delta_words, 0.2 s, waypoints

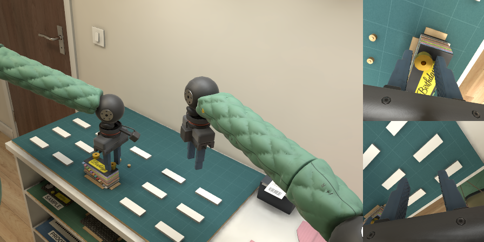R 76 591 783, 0 100 0, 39 0 -92, 42. L -183 719 907, 0 100 0, -55 0 -84, 32. Camera 1606, 3 51 86, 100 -6 0

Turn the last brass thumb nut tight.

R right 0 L right 0 ccw 1
